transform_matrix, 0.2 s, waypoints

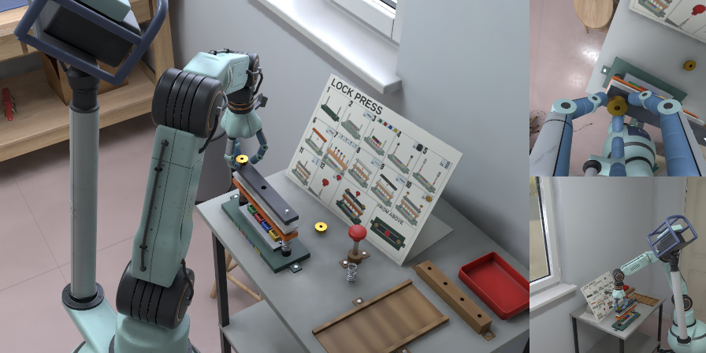R 341 258 966, 0 0 -100, -15 -99 0, 35, tips 0 -26 147, 22 13 146, -22 13 146. Base. Camera -353 -783 1990, 45 61 -65, 81 -59 0
matrix: 0.989 -0.151 -0.001 0.341 -0.151 -0.989 0.003 0.258 -0.002 -0.003 -1.000 0.966; gripper: 0.035; thumb: 0.000 -0.026 0.147; index: 0.022 0.013 0.146; middle: -0.022 0.013 0.146
base: 0.000 0.000 0.000

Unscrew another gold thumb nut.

matrix: 0.807 -0.590 0.000 0.341 -0.590 -0.807 0.003 0.258 -0.002 -0.003 -1.000 0.966; thumb: 0.000 -0.025 0.147
